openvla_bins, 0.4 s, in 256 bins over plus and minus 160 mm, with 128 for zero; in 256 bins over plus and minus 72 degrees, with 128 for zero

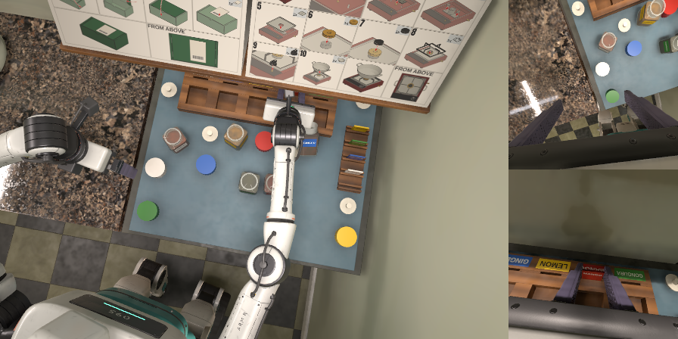R 110 -233 1117, 13 -60 79, 98 19 -2, 43. L -347 -17 889, -1 15 99, 93 36 -5, 128. Base. Camera 1158, 1 -15 -99

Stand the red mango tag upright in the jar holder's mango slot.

129 129 129 128 128 128 65 128 128 128 128 128 128 255 128 128 128
